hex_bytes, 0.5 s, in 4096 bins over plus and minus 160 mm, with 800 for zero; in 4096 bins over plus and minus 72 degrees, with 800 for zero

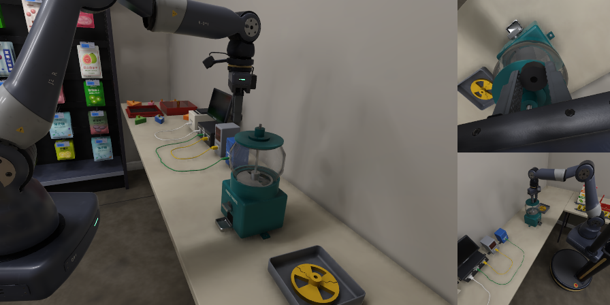R 31 186 714, -1 100 1, -9 -1 100, 32. Camera 518, 2 39 92, 100 -5 0

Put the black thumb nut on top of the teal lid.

5086BB7A37FD804790C33
